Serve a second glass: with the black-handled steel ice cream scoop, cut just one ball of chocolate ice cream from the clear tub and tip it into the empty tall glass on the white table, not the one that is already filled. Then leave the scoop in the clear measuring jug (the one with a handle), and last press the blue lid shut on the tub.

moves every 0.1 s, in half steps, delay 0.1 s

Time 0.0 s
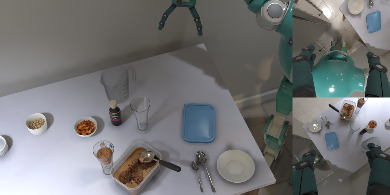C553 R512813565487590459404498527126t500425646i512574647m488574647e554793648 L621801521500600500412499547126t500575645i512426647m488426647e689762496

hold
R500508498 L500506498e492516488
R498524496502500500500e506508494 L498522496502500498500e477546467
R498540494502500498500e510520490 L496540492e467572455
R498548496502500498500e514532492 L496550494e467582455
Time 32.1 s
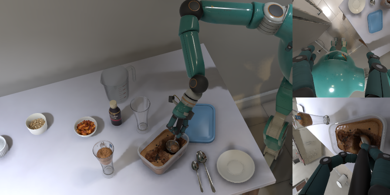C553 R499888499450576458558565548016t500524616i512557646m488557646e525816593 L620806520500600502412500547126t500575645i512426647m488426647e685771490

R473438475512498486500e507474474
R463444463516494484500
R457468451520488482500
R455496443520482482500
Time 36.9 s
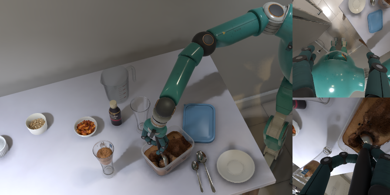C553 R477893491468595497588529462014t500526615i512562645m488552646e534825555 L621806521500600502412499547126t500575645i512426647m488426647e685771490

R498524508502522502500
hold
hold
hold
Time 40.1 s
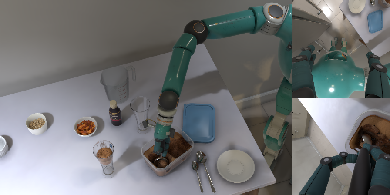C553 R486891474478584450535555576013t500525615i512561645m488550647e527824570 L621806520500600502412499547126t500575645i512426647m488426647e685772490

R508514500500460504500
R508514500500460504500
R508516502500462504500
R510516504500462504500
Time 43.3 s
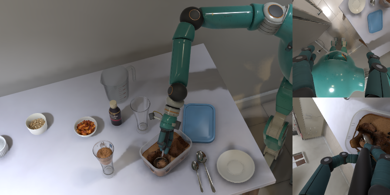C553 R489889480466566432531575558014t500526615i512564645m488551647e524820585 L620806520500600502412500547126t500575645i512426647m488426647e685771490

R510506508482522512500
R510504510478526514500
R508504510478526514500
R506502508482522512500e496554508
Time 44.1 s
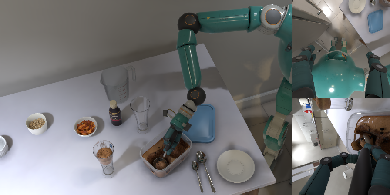C553 R492890483443547433530588536014t500526614i512564644m488551647e522833592 L620807520501600502412500547126t500575645i512426647m488426647e685772490

hold
hold
R500502500
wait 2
Rt500503496
Rt500484521
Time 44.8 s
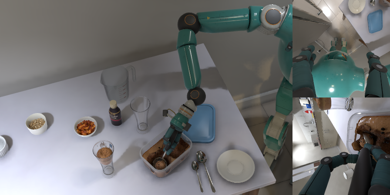C553 R492890483443546433530589535014t500526615i512564644m488551647e523833592 L620806520500600502412500547126t500575645i512426647m488426647e685772490

Rt500478523
Rt500476523i500485502m500498500
Rt500473517m500501499
Rt500476512
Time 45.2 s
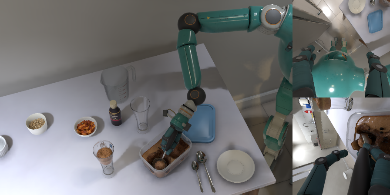C553 R492890483443547433531588536034t500504639i512561645m488549647e523833592 L620806520500600502412500547126t500575645i512426647m488426647e685772490

Ri499487501
Rt500491503i499488501m501501500
Ri499488501
hold
hold
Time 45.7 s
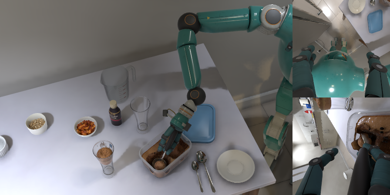C553 R492890483443547433530588535055t500483649i512561645m488549647e523833592 L620806520500600502412500547126t500575645i512426647m488426647e685772490

R504494504
R508486508
R508482510
R506484512
R502484514
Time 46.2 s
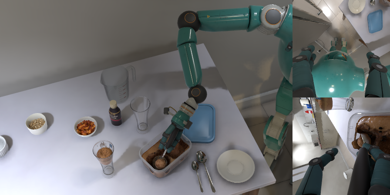C553 R493887485443546433530589535054t500483649i512561645m488548647e523831593 L620806520500600502412500547126t500575645i512426647m488426647e685772490

R500486516
R498492510
hold
R500500500
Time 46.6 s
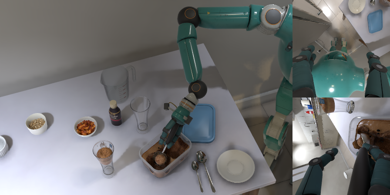C553 R494885487443546433530589535054t500483649i512561645m488548647e523829596 L620806520500600502412500547126t500575645i512426647m488426647e685772490

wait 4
R500498500
hold
R500498498
hold
hold
Rt500525487
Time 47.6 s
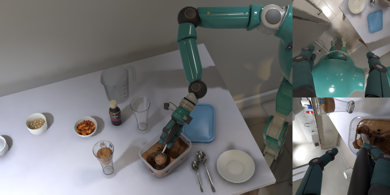C553 R494884487443546433530589535054t500483649i512561645m488548647e523829596 L620806520500600502412500547126t500575645i512426647m488426647e685772490

Rt500531484
Rt500529482
Rt500524477
Rt500517479
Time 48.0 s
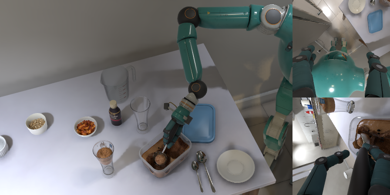C553 R494884487443546433530589535026t500511635i512561645m488548647e523829596 L620806520500600502412500547126t500575645i512426647m488426647e685772490

Rt500511482
Rt500505488
Rt500504482
hold
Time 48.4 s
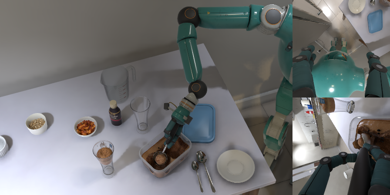C553 R494884487443546433530589535014t500525617i512562645m488549647e523829596 L620806520500600502412500547126t500575645i512426647m488426647e685772490

hold
R496482496510506494500t500502494m500499500
R492464492518512486500
R490460492518518480500t500502494
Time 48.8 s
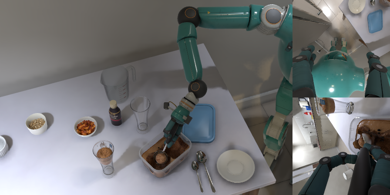C553 R493882487442551436534586538016t500523613i512563645m488550647e523828596 L620806520500600502412500547126t500575645i512426647m488426647e685772490

R486470496517520478500t500503493
R482480500515524478500t500505491
R478486505512526480500t500506489
R476492507512526480500
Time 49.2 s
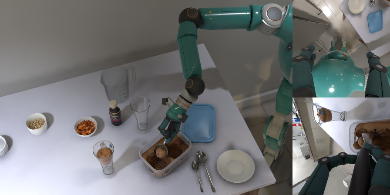C553 R489876487443567453553574541016t500523613i512563645m488550647e523824589 L620806520500600502412500547126t500575645i512426647m488426647e685772490

R476492507512526480500
R478494509510528482500
R480498512508530484500t500507488
R482502516506532486500t500507488
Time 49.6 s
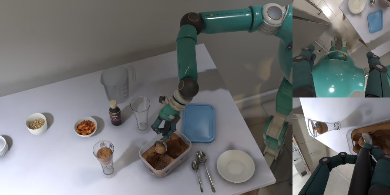C553 R484875489445578470571562533016t500523613i512563645m488550647e524823582 L620806520500600502412500547126t500575645i512426647m488426647e685772490

R482506518504532488500e505498472
R484508516504532490500t500507489i500485502m500498500e507496476
R486506514502528492500
R492506510502516494500
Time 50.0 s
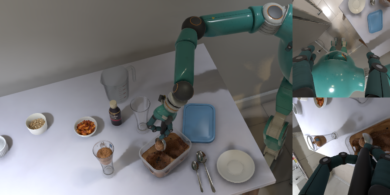C553 R481877493447583486582555517016t500524613i512564644m488551647e526823576 L620806520500600502412500547126t500575645i512426647m488426647e685771490

hold
hold
R502498498500500500500
R500500498
R498512498
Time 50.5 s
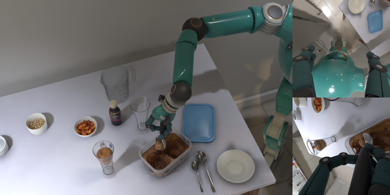C553 R480877494448584489583554513016t500525613i512564644m488551647e526823574 L620806520500600502412500547126t500575645i512426647m488426647e685771490

R496522498500500502500
R494522498
R496518496
R496520496
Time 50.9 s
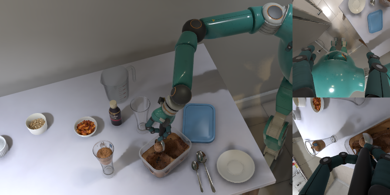C553 R479880493447584488583554513016t500524613i512564644m488551647e526825573 L620806520500600502412500547126t500575645i512426647m488426647e685771490

R496522496500500500500
R494528496
R494532494
R492534494
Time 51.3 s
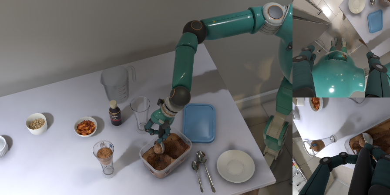C553 R478882493447584488583554513016t500525613i512564644m488551647e526826572 L621806521500600502412499547126t500575645i512426647m488426647e685771490

R494538496
R492540498
R490542498
R492540500
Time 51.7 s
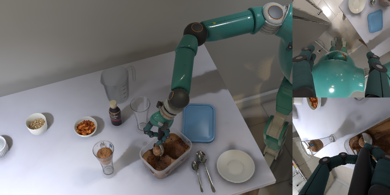C553 R478884491448584487584553513015t500524613i512563645m488550647e527827571 L621806521500600502412499547126t500575645i512426647m488426647e685771490

hold
Rt500504491
Rt500504492
R494526504504498504500
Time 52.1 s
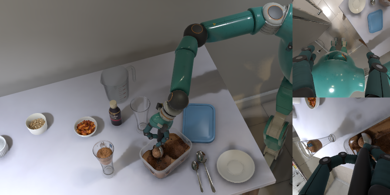C553 R477886491448585487584553512015t500523614i512562645m488549647e527828570 L621807521500600502412499547126t500575645i512426647m488426647e685771490

R494526500504488504500
R494528496502474504500t500505491
R496530494502466504500t500506490
R496532492502464506500
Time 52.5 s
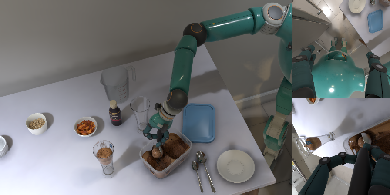C553 R477886490450585482582553520015t500523613i512562645m488549647e526828572 L621806521500600502412499547126t500575645i512426647m488426647e685771490

R496532492502462506500
R496532492502462504500
R496532494502462504500
R498532494502462506500
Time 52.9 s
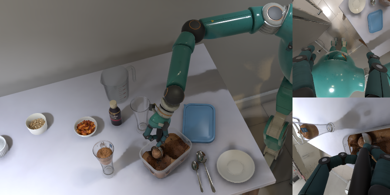C553 R478887488456585469574553541015t500524613i512562645m488549647e525829577 L621806521500600502412499547126t500575645i512426647m488426647e685771490

R498532494502462506500
R498532494500462506500
R498532494500462506500
R498532496500462506500
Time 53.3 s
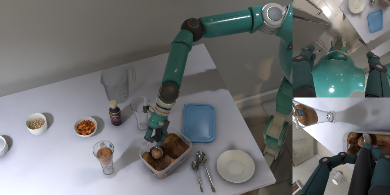C553 R479887486466584459560553559015t500523613i512562645m488548647e524830580 L621806521500600502412499547126t500575645i512426647m488426647e685771490

R498532498500462506500
R500530500500462506500
R500530500502462506500
R502528500502462506500
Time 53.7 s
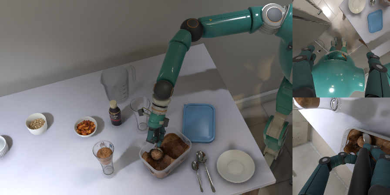C553 R481888484478584450542554573015t500523613i512562645m488548647e524831581 L621806521500600502412499547126t500575645i512426647m488426647e685771490

R502528500502460506500t500504491
R502530500502460506500t500505490
R504528500502460506500t500507488
R504526502502460506500t500509486
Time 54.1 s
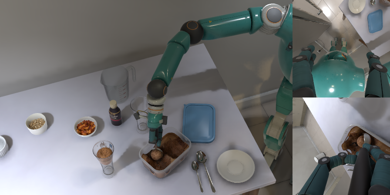C553 R483889483491584446521554582014t500523613i512561645m488546647e524834580 L621806521500600502412499547126t500575645i512426647m488426647e685771490

R506526504502460504500t500510483
R506526506502460504500t500512481
R506522506502462504500
R506522508504462504500
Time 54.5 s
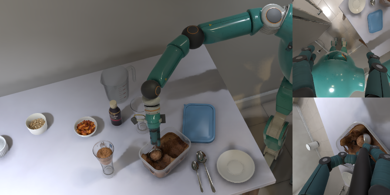C553 R485889483505584446496554584013t500523613i512561645m488547647e525837576 L621806521500600502412499547126t500575645i512426647m488426647e685771490

R506522508504464504500t500503493
R506522508504468504500
R504520506504480504500
R500518502502492502500t500505491
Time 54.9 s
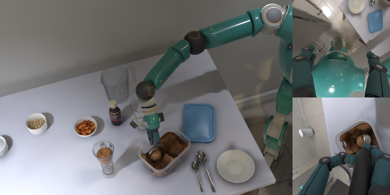C553 R488890484517584449475554581014t500523614i512560645m488546647e527838570 L621806521500600502412499547126t500575645i512426647m488426647e685771490

Rt500506489i500489501
Rt500508487m500503500
R498518502500500500500
R494518500500512500500
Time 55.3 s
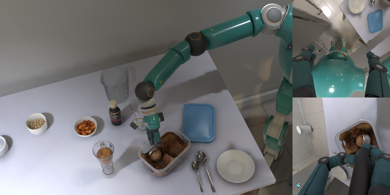C553 R488890484518585450472553580013t500523613i512560645m488546647e527838569 L621806521500600502412499547126t500575645i512426647m488426647e685771490

R488518500502526498500
R486518500502534496500
R486518500500536496500
R486518500502538498500e493490524
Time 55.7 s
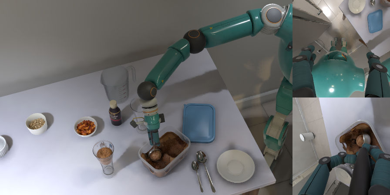C553 R486890483510585448486553584014t500523614i512560645m488547647e526838573 L621806521500600502412499547126t500575645i512426647m488426647e685771490

R486516500502538498500
R486516500502538498500t500504492
R486516502502538498500t500505491
R486518504500538498500t500506489
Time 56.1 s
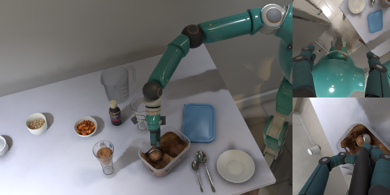C553 R484890483497585447510553584014t500523613i512561645m488547647e525835577 L621806520500600502412500547126t500575645i512426647m488426647e685771490

R484518504500538498500t500508487
R484518504500538500500t500509485
R484520504500540500500t500510483m500499500
R484520506500540500500
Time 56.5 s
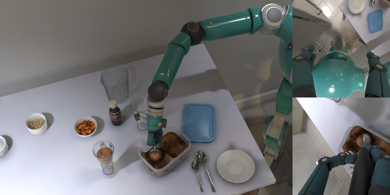C553 R481890483484585449534553578014t500524613i512561645m488549647e524833578 L621806520500600502412499547126t500575645i512426647m488426647e685771490

R484522504500538502500
R484524504502538502500
R482526504502538502500
R482526504500538502500
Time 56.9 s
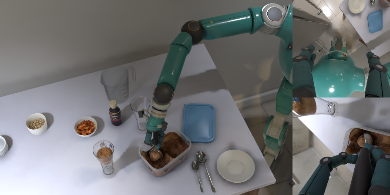C553 R478891483471585456555552565015t500525613i512563644m488550647e525831577 L621806521500600502412499547126t500575645i512426647m488426647e685771490

R482528506500538502500
R484528504500536504500
R484528504500534504500
R484530504500532504500t500501495
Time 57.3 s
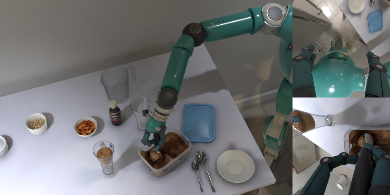C553 R476891484461585466571552548015t500526612i512564644m488552647e526831573 L621806521500600502412499547126t500575645i512426647m488426647e685771490

R486530502500530504500t500500495
R486530502500528504500t500499496
R484530500500526506500t500501494
R486530498498518508500t500502493
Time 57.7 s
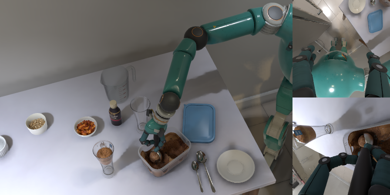C553 R474892486456586476580550533016t500524612i512564644m488551647e527831569 L621806521500600502412499547126t500575645i512426647m488426647e685771490

R488530498498508508500t500503493
hold
hold
hold
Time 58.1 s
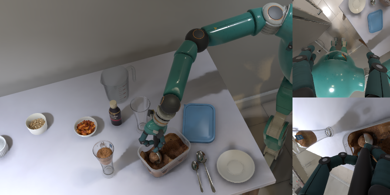C553 R474892486455587479582550528017t500523611i512564644m488551647e528831567 L621806521500600502412499547126t500575645i512426647m488426647e685771490

hold
R494528496498488510500t500505490
R496526494496474510500t500506489
R498526494496466510500t500507487e491500536
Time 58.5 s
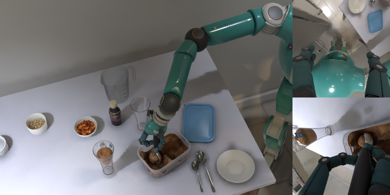C553 R474891485455586476580551533017t500523610i512563644m488551647e528831567 L621806521500600502412499547126t500575645i512426647m488426647e685771490

R500524494496464512500t500508485
R500524494496462512500t500509483
R502524494496462510500t500510481
R502524494498462508500
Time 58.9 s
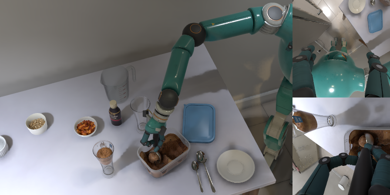C553 R475891483460584462567555551017t500524610i512565644m488552647e526830574 L621806521500600502412499547126t500575645i512426647m488426647e685771490

R502524496500460506500
R502524498500460506500t500501494
R502524498500460506500t500500495
R502524498500460504500t500500496
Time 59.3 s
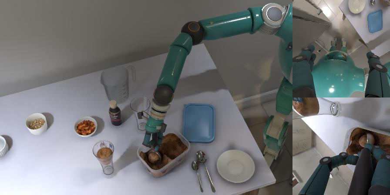C553 R477891482472583452550556567016t500524610i512565644m488550647e525831577 L621806521500600502412499547126t500575645i512426647m488426647e685771490

R500522496500460504500t500501494
R500522496500460506500t500503492m500499500
R502522496498460508500t500505490i500486502
R504522498498460506500
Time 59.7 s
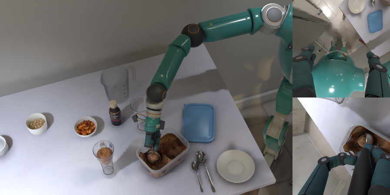C553 R479891481486583446529555578016t500522610i512563644m488548647e525834577 L621806521500600502412499547126t500575645i512426647m488426647e685771490

R504522500500458506500
R506522500500458506500t500507487
R506522502500460506500t500509484
R506522502500460504500t500511482
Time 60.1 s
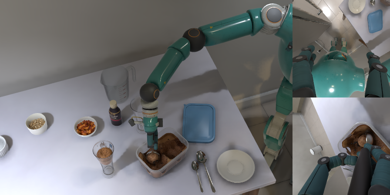C553 R481891480500583444505556583016t500523610i512564644m488549647e526837573 L621806521500600502412499547126t500575645i512426647m488426647e685771490

R506522502500460504500t500511481
R504522502500462504500m500498500
R504524504502466504500i500485502
R502524504502478504500
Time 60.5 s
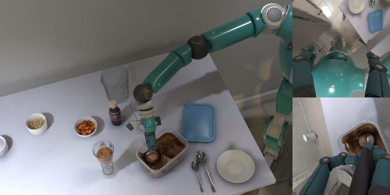C553 R484891480513583445485556582016t500524610i512565644m488550647e529839565 L621806521500600502412499547126t500575645i512426647m488426647e685771490

hold
hold
hold
R490522504498512500500
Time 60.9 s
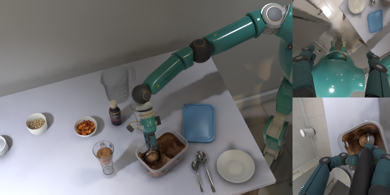C553 R485891480517583447477555580016t500525610i512565644m488551647e531839560 L621806521500600502412499547126t500575645i512426647m488426647e685771490

R486520506496526500500
R484520508496532498500
R484518506496534498500
R484518506496536498500
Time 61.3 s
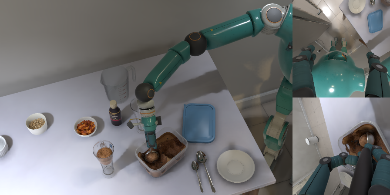C553 R482891481507582443492557582016t500525610i512565644m488551647e527839569 L621806521500600502412499547126t500575645i512426647m488426647e685771490

R484516506494538498500
R484516506494538498500
R486516506496538498500
R488516506496536500500
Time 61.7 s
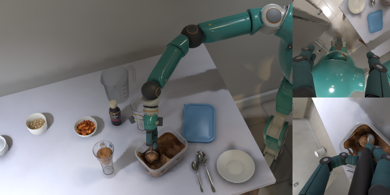C553 R480890481494580440513560579016t500525610i512566644m488551647e524837578 L621806521500600502412499547126t500575645i512426647m488426647e685771490

R490516508494536502500
R494516510492536504500
R498516510492536506500i500482503
R500516510494536508500e498480514
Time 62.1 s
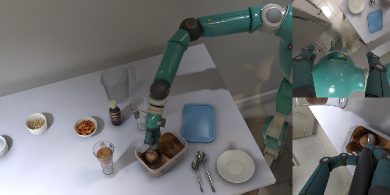C553 R478890483474576441534565568017t500526609i512567643m488552646e523833584 L621806521500600502412499547126t500575645i512426647m488426647e685771490

R500516510494536508500e500484510
R500514508492536508500
R498514508490536510500
R500514510490536512500
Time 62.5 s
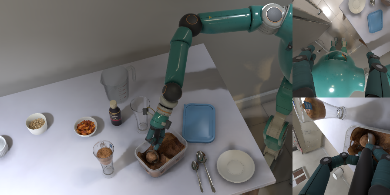C553 R478889485455572446546570555017t500525610i512567643m488552646e523829586 L621806521500600502412499547126t500575645i512426647m488426647e685771490

R502512512488532514500
R508508516484526520500
R514500518481518524500
R512476514486512516500
